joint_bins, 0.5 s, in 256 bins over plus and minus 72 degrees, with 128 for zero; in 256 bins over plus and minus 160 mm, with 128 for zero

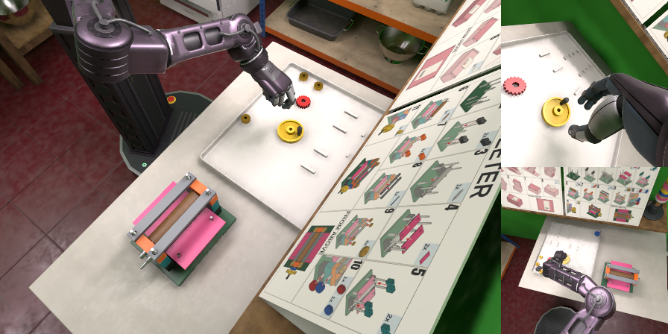R joints 91 60 -111 111 44 -62 84, 518 -257 129, -1 0 -100, 96 -28 -1, 33, tips 12 17 104, 20 62 105, 6 62 105, -8 34 55, -18 33 50. Torso joints 673. Base. Camera 602 -804 802, -14 46 -88, 98 21 -4

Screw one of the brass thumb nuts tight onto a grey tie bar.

121 92 130 100 131 129 133 105 128 128 128 128 128 128 128 128 128 128 128 128 128 128 128 128 128 128 128
